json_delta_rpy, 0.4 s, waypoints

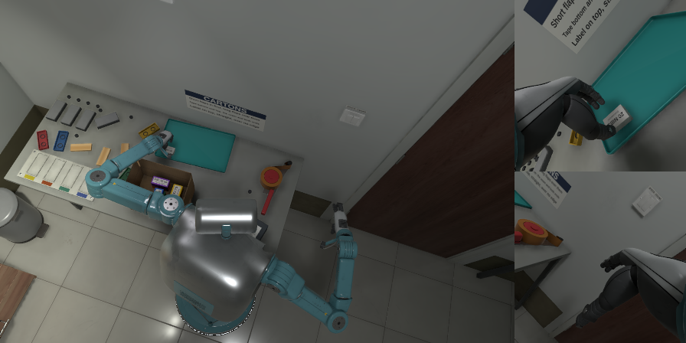R 460 -329 192, 31 14 -94, 85 39 34, 96, tips 15 -12 123, 21 106 124, 4 106 126. L 401 534 70, 0 6 -100, -97 -23 -1, 48, tips 15 -16 124, 21 -78 126, 5 -78 126. Base. Camera -189 -176 1758, 38 14 -91, 51 -86 8

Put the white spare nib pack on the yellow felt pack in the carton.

{"right": {"position": {"x": -0.1, "y": -0.1, "z": -0.1}, "thumb": {"thumb_x": 0.0, "thumb_y": -0.2, "thumb_z": 0.6}, "index": {"index_x": 0.0, "index_y": -0.9, "index_z": -0.1}, "middle": {"middle_x": -0.1, "middle_y": 0.0, "middle_z": 0.0}}, "left": {"position": {"x": 2.8, "y": 0.2, "z": -47.7}, "rotation": {"roll": 0.5, "pitch": -0.4, "yaw": 0.7}, "grip": 0.49, "thumb": {"thumb_x": -0.2, "thumb_y": 0.2, "thumb_z": 0.0}, "index": {"index_x": 0.0, "index_y": -0.1, "index_z": 0.0}, "middle": {"middle_x": -0.4, "middle_y": 0.4, "middle_z": 0.0}}, "base": {"forward": -0.1, "left": -0.1, "turn_left": 0.0}}
